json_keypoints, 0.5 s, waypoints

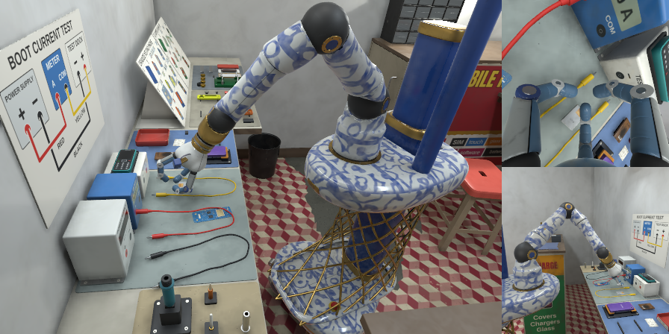R 611 -116 46, 55 -17 -82, 12 -95 28, 26, tips 0 -21 132, 18 11 133, -18 11 132. Base. Camera 742 639 622, -37 -74 -56, -91 42 5
{"arm": {"points": [544.1, -96.2, 143.6, 607.9, -94.2, 39.5, 613.4, -138.2, 52.2], "thumb": [0.0, -21.3, 132.4], "index": [17.8, 10.5, 132.5], "middle": [-18.2, 10.7, 132.3]}, "base": [0.0, 0.0, 0.000]}

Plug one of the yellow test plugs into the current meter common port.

{"arm": {"points": [542.5, -100.2, 136.6, 605.0, -97.4, 31.5, 610.7, -142.0, 44.1], "thumb": [0.0, -21.7, 132.7], "index": [18.0, 10.4, 133.0], "middle": [-17.7, 10.8, 132.9]}, "base": [-0.1, -0.1, 0.000]}
